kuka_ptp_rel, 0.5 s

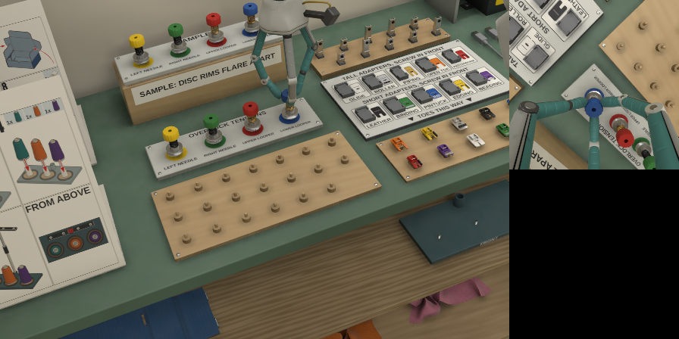R joints 11 127 -79 89 -26 42 92, 172 -742 57, 0 1 -100, 91 42 0, 22, tips 0 -18 199, 15 9 199, -15 9 200. Torso joints 350. Base. Camera 368 112 732, -10 -71 -70, -97 22 -9

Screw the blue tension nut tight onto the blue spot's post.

PTP_REL {A1 -9.13, A2 2.51, A3 -0.08, A4 3.07, A5 14.67, A6 -3.81, A7 31.65}
GRIP(7.2)
